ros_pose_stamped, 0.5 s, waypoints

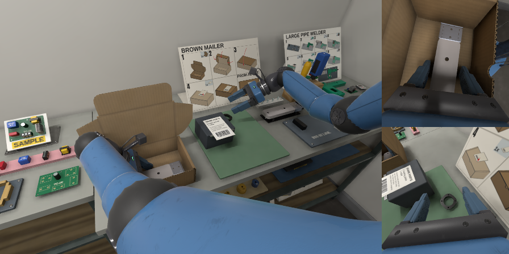R 614 -349 91, 53 63 -57, 77 -64 0, 76. L 586 96 23, -19 -52 -83, -94 34 0, 68. Base. Camera 215 248 566, 56 -50 -66, -66 -75 1
right_pose: {position: {x: 0.6142, y: -0.3492, z: 0.0913}, orientation: {x: -0.803, y: -0.377, z: -0.419, w: 0.194}}
right_gripper: {position: 0.0761}
left_pose: {position: {x: 0.5857, y: 0.0959, z: 0.0227}, orientation: {x: 0.550, y: -0.783, z: 0.166, w: 0.239}}
left_gripper: {position: 0.0675}
base: {forward: 0.0000, left: 0.0000, turn_left: 0.000}

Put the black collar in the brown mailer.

right_pose: {position: {x: 0.6143, y: -0.3491, z: 0.0914}, orientation: {x: -0.803, y: -0.377, z: -0.418, w: 0.193}}
left_pose: {position: {x: 0.5874, y: 0.1015, z: 0.0943}, orientation: {x: 0.562, y: -0.778, z: 0.180, w: 0.215}}
base: {forward: 0.0000, left: -0.0001, turn_left: 0.000}
